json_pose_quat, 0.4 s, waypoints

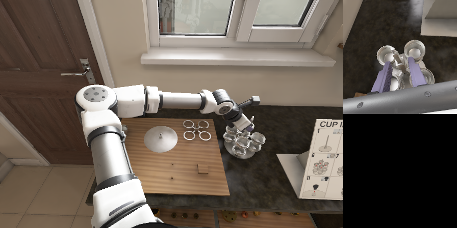R 613 -438 149, 3 -70 -71, -100 -3 -1, 32. Base. Head -15 43. Camera 250 -22 640, 71 -19 -68, -26 -97 0
{"arm": {"position": [0.613, -0.438, 0.149], "rotation": [0.261, 0.663, -0.646, 0.275], "gripper": 0.032}, "base": [0.000, 0.000, 0.000], "head": [-0.263, 0.749]}

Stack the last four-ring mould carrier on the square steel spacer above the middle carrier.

{"arm": {"position": [0.646, -0.383, 0.153], "rotation": [0.271, 0.637, -0.671, 0.266]}}
